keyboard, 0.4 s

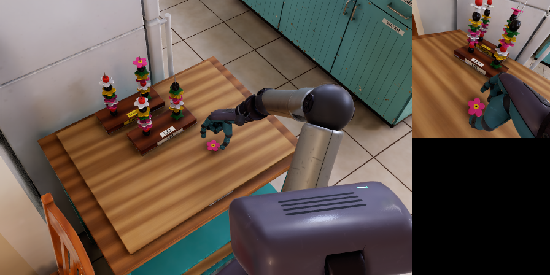R 47 1089 783, -24 93 -29, -82 -3 57, 38, tips 15 10 125, 15 83 126, 6 43 74, -10 40 66, -21 39 59. Base. Camera 1141, 2 81 59, 100 -2 0

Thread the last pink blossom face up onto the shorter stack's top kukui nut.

> f3 x2 thumb 0 2 0 index 0 -2 0
